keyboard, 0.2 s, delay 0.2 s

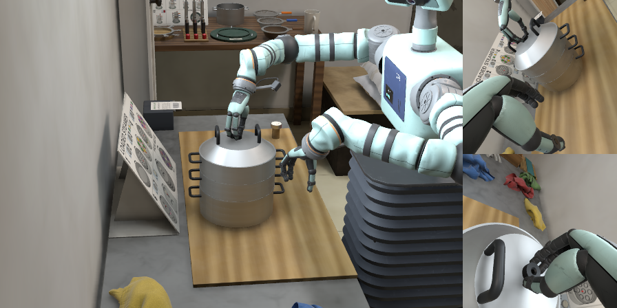R 26 746 1635, -1 100 -3, -51 -3 -86, 15, tips 13 24 104, 18 52 106, 3 51 105. L 171 746 1367, 0 100 0, 64 0 -77, 56, tips 12 -5 104, 18 -73 106, 4 -74 105. Base. Camera 999, 1 44 90, 100 -1 0

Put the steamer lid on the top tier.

R> thumb -2 -15 4 index 1 13 4 middle -1 6 2
